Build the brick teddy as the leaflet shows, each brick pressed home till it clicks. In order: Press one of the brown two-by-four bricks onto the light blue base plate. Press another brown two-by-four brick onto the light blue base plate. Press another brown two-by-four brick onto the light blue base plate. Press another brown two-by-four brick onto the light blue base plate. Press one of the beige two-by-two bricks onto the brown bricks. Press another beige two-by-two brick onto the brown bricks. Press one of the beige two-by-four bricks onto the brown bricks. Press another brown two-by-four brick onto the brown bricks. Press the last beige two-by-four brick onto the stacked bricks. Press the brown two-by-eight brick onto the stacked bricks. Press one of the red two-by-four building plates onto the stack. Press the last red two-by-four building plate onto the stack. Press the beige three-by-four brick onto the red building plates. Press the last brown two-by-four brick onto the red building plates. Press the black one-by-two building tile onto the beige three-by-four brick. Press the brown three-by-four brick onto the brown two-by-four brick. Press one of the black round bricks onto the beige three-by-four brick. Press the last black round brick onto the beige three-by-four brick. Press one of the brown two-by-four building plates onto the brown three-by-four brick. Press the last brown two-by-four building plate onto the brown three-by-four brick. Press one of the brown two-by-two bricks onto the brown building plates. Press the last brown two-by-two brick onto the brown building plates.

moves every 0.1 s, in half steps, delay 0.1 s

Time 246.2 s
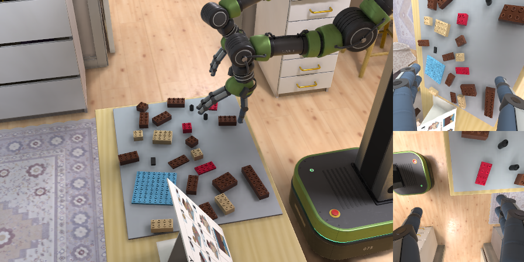C543 R538768619500600501403500478126t500425646i512574647m488574647e593684653 L525756543454588489586548520126t500575645i512426647m488426647e621693565

R504496502 L503498501
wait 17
R504498502t500501500i500499500m500499500 L504496502t500499500i500501500m500501500
R502500499497494502500t500509500i500491500m500491500 L506494506498506504500t500491500i500509500m500509500
R500500496494488506500t500512500i500488500m500488500 L510492508497512507500t500488500i500512500m500512500
R500502493491482508500t500511499i500489499m500489499 L513490511496516509500t500489500i500511500m500511500
R499502491489478509500t500510499i500490499m500490499 L516488511495520510500t500489500i500511500m500511500
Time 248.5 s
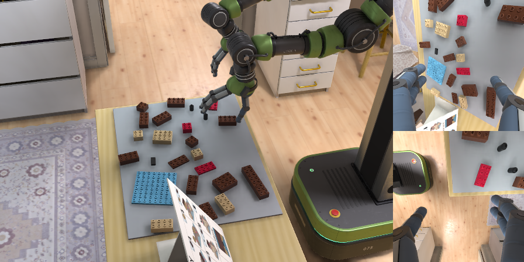C543 R537769618498600498404498472108t500437646i512562647m488562647e595685653 L526756544451586491585550515109t500564646i512438647m488438647e624696566

R497502488486470511500t500511500i500489500m500489500 L521482515493526511500t500489500i500511500m500511500
R497502483483462515500t500512500i500488500m500488500 L525478518490534511500t500489500i500511500m500511500
R498502480480452517500t500512500i500488499m500488499 L531474524488542512500t500489500i500511500m500511500
R498502478479444520500t500512495i500488494m500488494 L534470526486550511500t500489497i500511496m500511496
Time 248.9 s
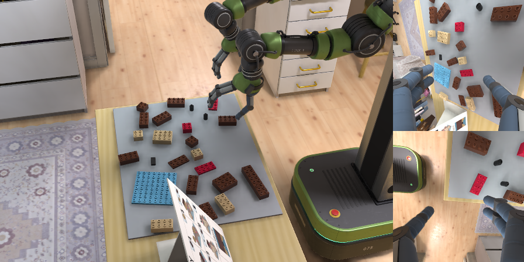C543 R536769615492599488412488454080t500451645i512548646m488548646e599690654 L529752546444583496583556497082t500550646i512451647m488451647e631702568

R504498479479438520500t500512489i500487488m500487488 L539466530483558510500t500489492i500511491m500511491
R510494482482432520500t500513485i500487486m500487486 L541462533481562507500t500488486i500513485m500513485
R519488489485428521500t500511489i500489490m500489490 L542460535479564504500t500488487i500511488m500511488
R524486493487426522500t500511494i500490495m500490495 L542458538478566502500t500489492i500511493m500511493
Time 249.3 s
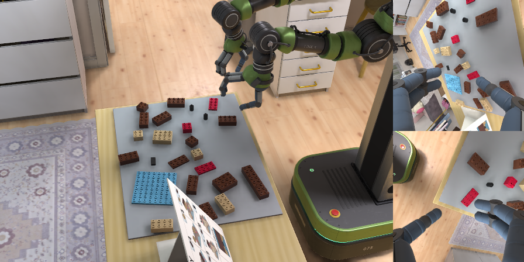C543 R537769611489596473437472428046t500467631i512530632m488530632e606697657 L536747552441580508573558464049t500534633i512468633m488468633e639707570

R529482499491424520500t500510498i500491499m500491499 L542456538476568498500t500490496i500510497m500510497
R535480504494422520500t500506500i500495500m500495500 L544456539474570495500t500491498i500506499m500506499
R541476513499420517500t500505500i500495500m500495500 L544454539473570493500i500505500m500505500
R547474523503418517500t500502499i500498499m500498499 L545456540471570492500t500499500i500501500m500501500
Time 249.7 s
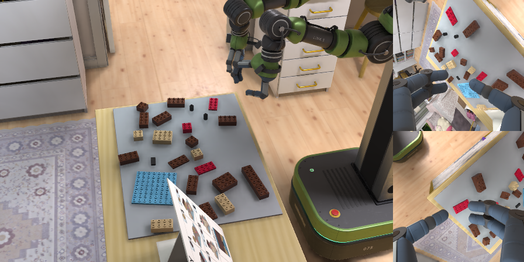C543 R542766611492593464477464410029t500476630i512522631m488522631e616704661 L543740558448583519553549431030t500523629i512477631m488477631e644710573

R549468531508420516500t500506497i500495498m500495498 L543454540472570489500t500497499i500503499m500503499
R553466538512420516500t500502499i500499499m500499499 L543456540470568485500t500498500i500503500m500503500
R554464547517424516500t500504498i500497499m500497499 L541454541471568483500t500497499i500503499m500503499
R555462553520428514500t500499501i500500501m500500501 L541456541471566483500t500499500i500501500m500501500
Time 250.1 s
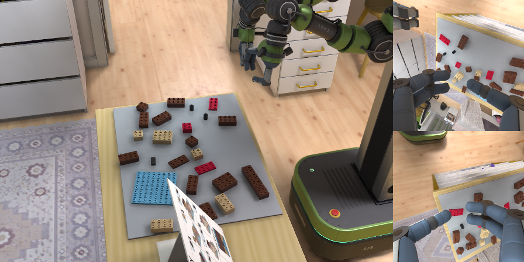C543 R550760617500595468523469408022t500480628i512519630m488519630e627710666 L550732565462590522523532408024t500521629i512480630m488480630e646711576

R551462558522434513500 L540456539470564481500
R547460558523440512500t500498502i500501501m500501501 L540458539470562481500t500500501
R544462557524446509500 L536462537471558480500
R541462557524450509500 L534466533474552481500
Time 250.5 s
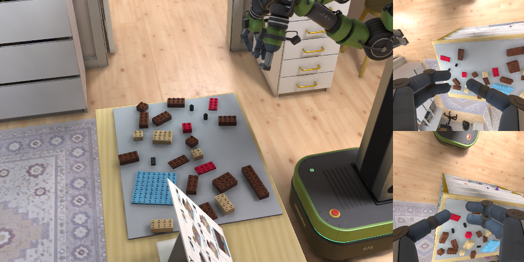C543 R558754627502598481557483420024t500479629i512519630m488519630e636714672 L556726571480597516491515402024t500521629i512480630m488480630e645710579

R536466551520460506500 L529470529477546481500
R529470543519468505500 L527472526481540484500
R523474538516474504500 L522476522482534485500
R520478533515478505500 L520480518486528488500
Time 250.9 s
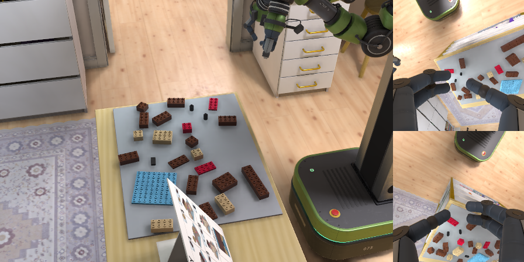C543 R563749635502600493573494432024t500479630i512520630m488520630e642716675 L561721575493599508468505405024t500521630i512480630m488480630e644710582

R516482526511484503500 L515484514488522491500
R512486521508488502500 L513488513490518492500
R509488515507492500500 L511490510491514494500
R509490511505492501500 L510492508494512494500
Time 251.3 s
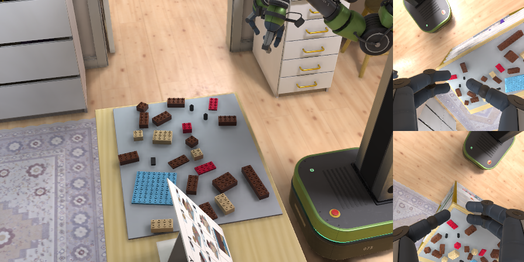C543 R565746639501600498578498438024t500479630i512520630m488520630e645717677 L563719577499600502457501410024t500521630i512480630m488480630e644710584

R507492508
R505496504
hold
L503498501
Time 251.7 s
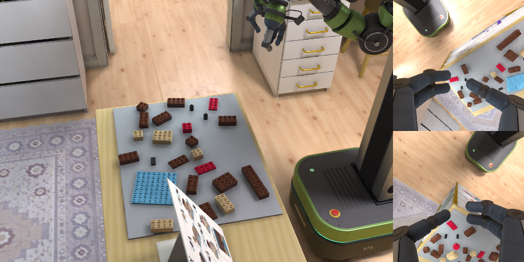C543 R565746640500600500580500440024t500479630i512520630m488520630e646717678 L564718578500600500454500411024t500521630i512480630m488480630e644710584

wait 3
L503498501
R504498500
L505496501
hold
hold
L503500501
hold
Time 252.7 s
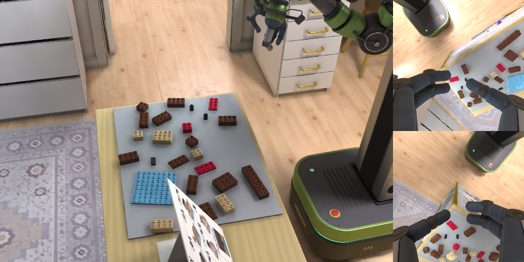C543 R565746640500600500580500440024t500479630i512520630m488520630e646717678 L564718578500600500455500411024t500521630i512480630m488480630e644710584

hold
B502502500
B507506500
B515512499
B523519498
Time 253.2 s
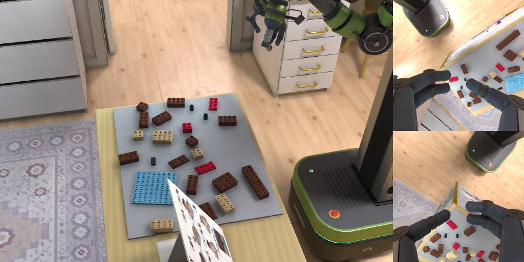C543 R564745638500600499580500440024t500479630i512520630m488520630e643717675 L563718576500600500454500411024t500521630i512480630m488480630e641710581

B531526498
B538532498
B543536497
R501500497 L500500496 B547539497
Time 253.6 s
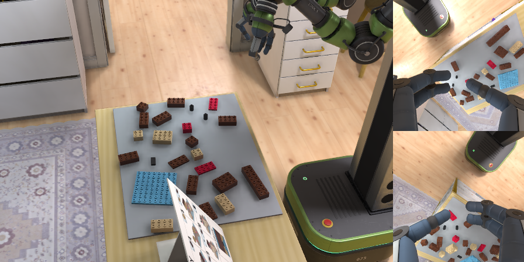C543 R551746621500600500579500439024t500479630i512520630m488520630e631717659 L549718560500600500454500411024t500521630i512480630m488480630e629710565

B550542497
B552543497
B552544496
B552543496
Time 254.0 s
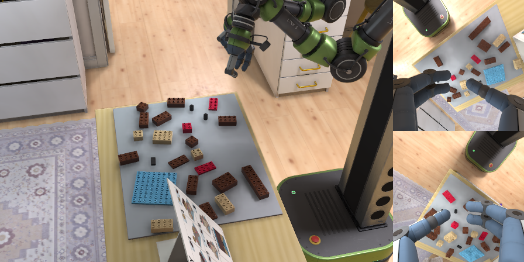C543 R533746600500600500579500438024t500479630i512520630m488520630e614717637 L531718538500600500453500412024t500521630i512480630m488480630e611710543

B550542497
B547539498
B542536497
B537531497
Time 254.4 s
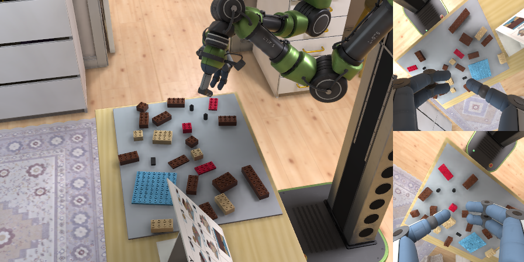C543 R517746580501600500578500438024t500479630i512520630m488520630e598717616 L513718518500600501452501412024t500521630i512480630m488480630e594710523

B530525498
B523519499
B515513499
B508507499
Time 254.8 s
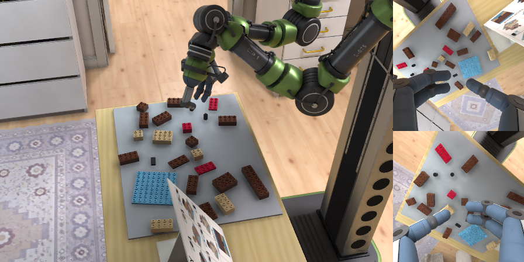C543 R508746570501600500578500437024t500479630i512520630m488520630e590717606 L505718508500600501452501412024t500521630i512480630m488480630e585710512

hold
hold
hold
hold
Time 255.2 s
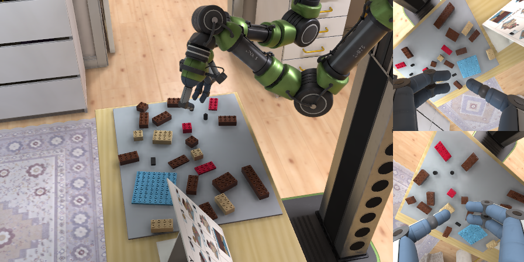C543 R509745570500600500578500437024t500479630i512520630m488520630e590717605 L505718508500600500452500413024t500521630i512480630m488480630e585710512

hold
hold
hold
hold
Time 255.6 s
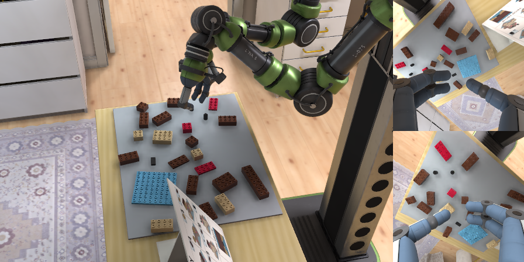C543 R508746569500600500578500437024t500479630i512520630m488520630e589717605 L504718508500600500452500412024t500521630i512480630m488480630e584710512

hold
hold
hold
hold
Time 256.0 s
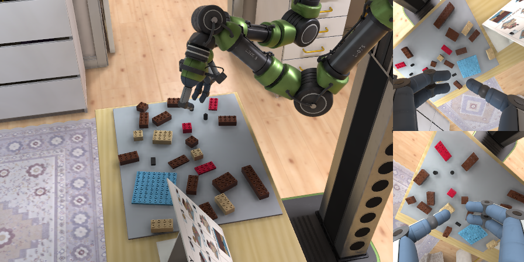C543 R508746570500600500578500437024t500479630i512520630m488520630e590717605 L505718508500600500452500413024t500521630i512480630m488480630e584710512

R489488502500494500500
R476474503500484500500
R457452507500474500500
R444438508501464502500
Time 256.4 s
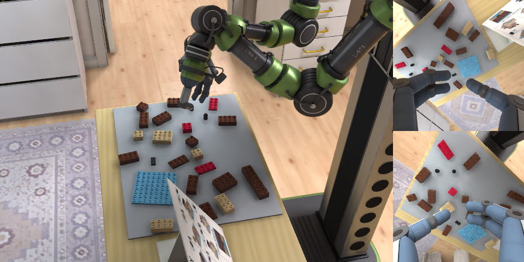C543 R505742570501600500582499443024t500479630i512520630m488520630e587717604 L504718508500600500452500412024t500521630i512480630m488480630e584710512

R438434509501462502500
R442440509501464502500
R455452506500472500500
R468464505498480501500
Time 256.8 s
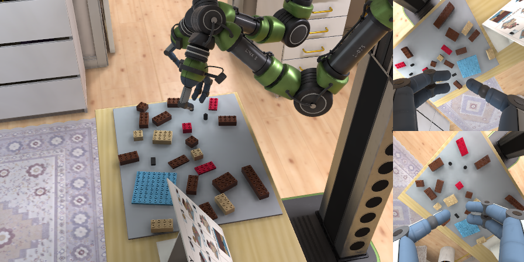C543 R495732571500600500592500461024t500479630i512520630m488520630e579715601 L504718508500600500452500412024t500521630i512480630m488480630e584710512

R483478503498488501500
hold
hold
hold
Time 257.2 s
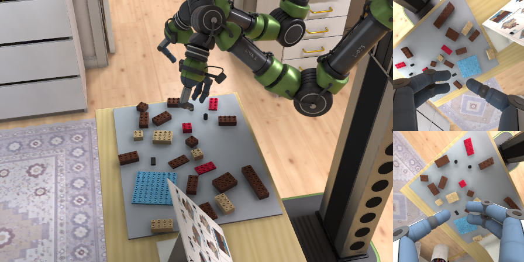C543 R492730572500600500594500466024t500479630i512520630m488520630e577714601 L505718508500600500452500412024t500521630i512480630m488480630e584710512

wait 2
R502504499 L503504501
R502514499e497516499 L503514501e497516499
R503528501e497530499 L503528501e497530499
R503542501e497546499 L503542501e497544499
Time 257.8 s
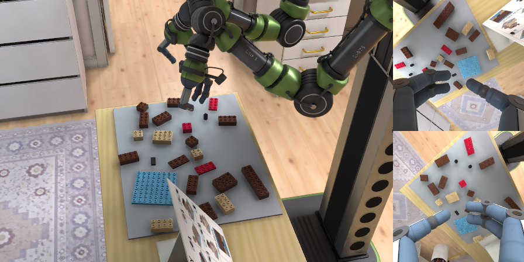C543 R492732572500600500594500466024t500479630i512520630m488520630e577716601 L505720508500600500452500413024t500521630i512480630m488480630e585712512

R501554502e500550500 L502554499e500550500
R500562500e503554501 L502564499e503554498
R503560501e501554502 L503562501e502554499
R503556501e500554500 L503556501e500554500
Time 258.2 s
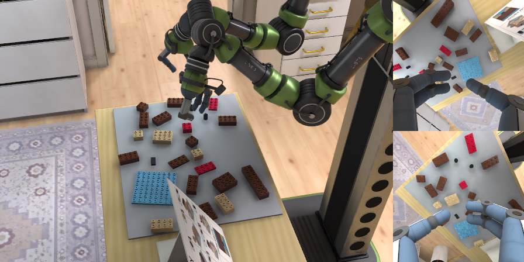C543 R492742572500600500594500466024t500479630i512520630m488520630e578725601 L504730508500600500452500412024t500521630i512480630m488480630e585720512

R504552500e499554498 L503552501e498554501
R503552501e499554498 L503552501e497554499
R503554501e499554498 L503554501e497554499
R503554501e499554498 L503554501e497554499
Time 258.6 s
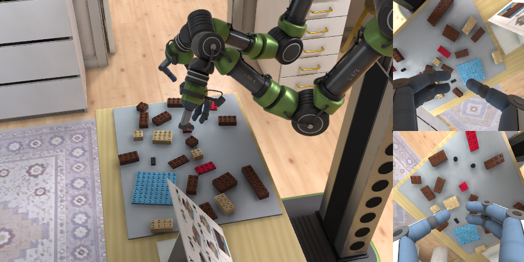C543 R492751572500600500594500466024t500479630i512520630m488520630e578734601 L505739508500600500452500412024t500521630i512480630m488480630e585730512

R503552501e497554499 L502552499e497554499
R503552501e497554499 L502552499e497554499
R502552499e497554499 L502552499e497554499
R502552499e497554499 L503552501e497554499
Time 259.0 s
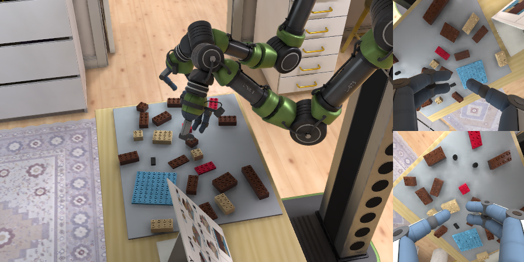C543 R492760572500600500594500466024t500479630i512520630m488520630e578743601 L505749508500600500452500413024t500521630i512480630m488480630e585739512

R502554499e497554499 L503554501e498554501
R503554501e499554498 L503554501e498554501
R503554501e499554498 L503554501e498554501
R503552501e497554499 L503552501e497554499
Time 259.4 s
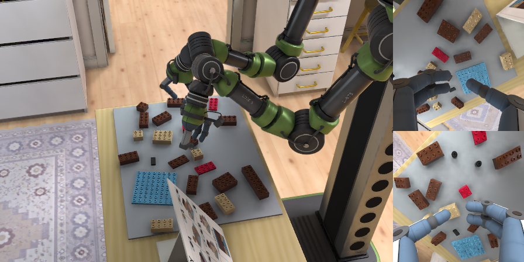C543 R492769572500600500594500466024t500479630i512520630m488520630e578752601 L505758508500600500452500412024t500521630i512480630m488480630e585748512

R503550501e496554498 L503550501e496554500
R503544501e493554497 L502544499e493552500
R500534500e493546497 L502534499e491544501
R500520500e493530497 L502520499e493528500
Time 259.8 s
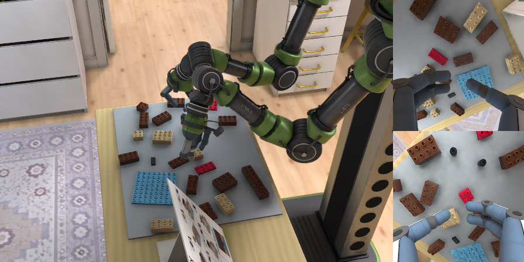C543 R492777572500600500594500466024t500479630i512520630m488520630e577761601 L505766508500600500452500413024t500521630i512480630m488480630e585757512

hold
hold
hold
R501502502501502502500 L499500503t500501500i500499501m500499501
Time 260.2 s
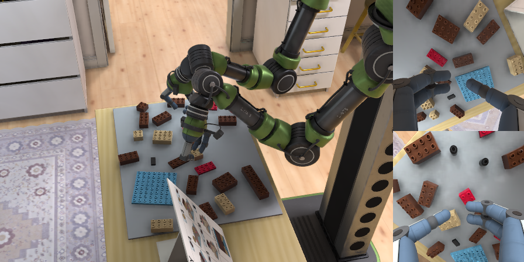C543 R492778572500600500594500466024t500479630i512520630m488520630e577763601 L505767508500600500452500412024t500521630i512480630m488480630e584758512

R486504508501512502500 L486504508500506500500t500510500i500491501m500491501
R469506519500528500500 L470506516500512500500t500514503i500486503m500486503
R444512531500550500500 L444512527500524500500t500512502
R425520543502568499500 L421518539500532500500
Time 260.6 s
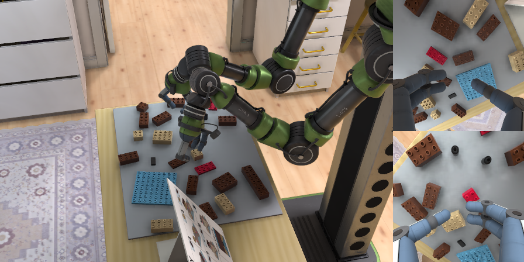C543 R488779574500600500589500453024t500479630i512520630m488520630e574761600 L500768510500600500446500416047t500533632i512469633m488469633e582757512

R422528545502570499500 L401522548500540500500
R433534540501560502500 L392526554501544502500
R458536528501540502500 L388526554501546502500
R482534513 L388528554499546503500
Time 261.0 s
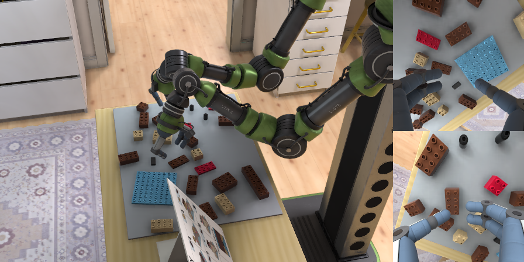C543 R476785581500600500567500426024t500479630i512520630m488520630e564757598 L483772518501600500428501431052t500535632i512466633m488466633e572751515

R498522504 L388528554500544504500
L389532556502544503500
R502502499 L392536554502544503500
L397540550501542502500
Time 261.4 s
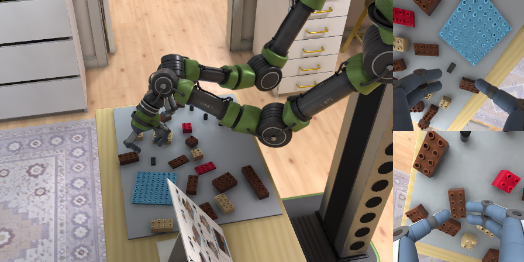C543 R475788581500600501564500423024t500479630i512520630m488520630e564757598 L464777527501600500413501451052t500535632i512466633m488466633e561742518

L414544540499536503500
L435544532499528503500
L462542518
L484536508502508503500
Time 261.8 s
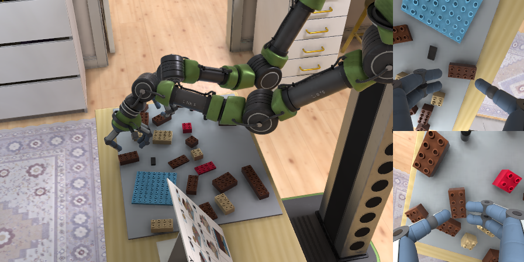C543 R475788581500600501564500424024t500479630i512520630m488520630e564757598 L451785533501600499406501467052t500535632i512466633m488466633e552733521

L497524502
hold
hold
hold
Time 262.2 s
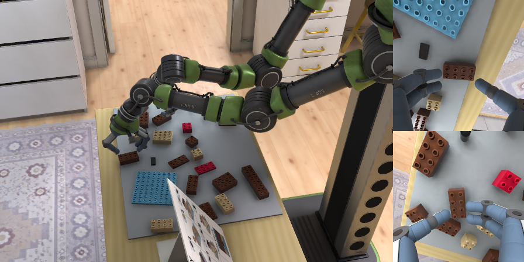C543 R475788581500600501564500424024t500479630i512520630m488520630e564757598 L450788533500600500405500468052t500535632i512466633m488466633e552733521

hold
hold
L503510498
L503524498
L504532500500498500500
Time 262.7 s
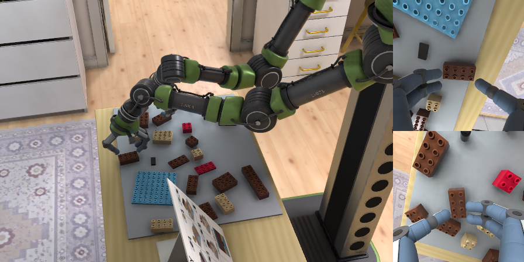C543 R475788581500600501564500424024t500479630i512520630m488520630e564757598 L450790533500600500405500468052t500535632i512466633m488466633e552733521

L504530500
L504518500
L503510498
L502504499
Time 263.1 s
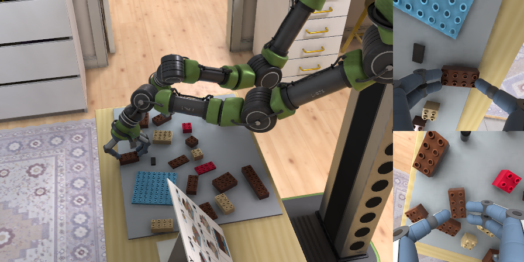C543 R475788581500600501564500424024t500479630i512520630m488520630e564757598 L451794533500600500406500467052t500535632i512466633m488466633e552733521

hold
Lt500500501
Lt500495498
hold
L504502500t500501500
Lt500498500i500505499m500505499
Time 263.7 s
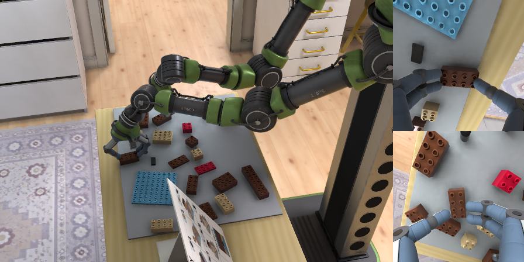C543 R475788581500600501564500424024t500479630i512520630m488520630e564757598 L450794533500600500406500467050t500533630i512465633m488465633e552732521

hold
Lt500497499i500504499m500504499
Lt500496499
Lm500504499
Lt500495498i500504499
hold
Lt500493498i500505499m500505499
hold
Lt500492497i500506498m500506498
L503492498
L503472498t500491497i500507498m500507498
